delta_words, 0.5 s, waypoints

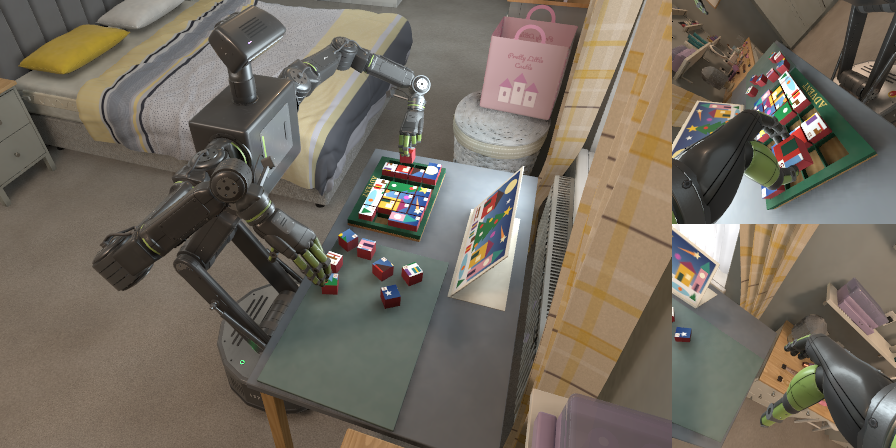R -102 732 674, 0 100 -1, 93 0 -36, 96, tips 15 -12 123, 21 106 124, 4 106 125, -13 107 122, -28 104 102. L 215 1041 1505, 5 99 -12, 37 9 92, 41, tips 15 -19 124, 24 -75 126, 6 -75 125, -10 -42 56, -22 -42 51. Base. Camera 1909, -3 68 73, 100 4 0

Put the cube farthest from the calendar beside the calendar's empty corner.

R right 0t500500500 L right 1 down 29 tipaway 1 tipleft 1 close 15t501485498i499508499m500507498r500500500l500500500 B500500500
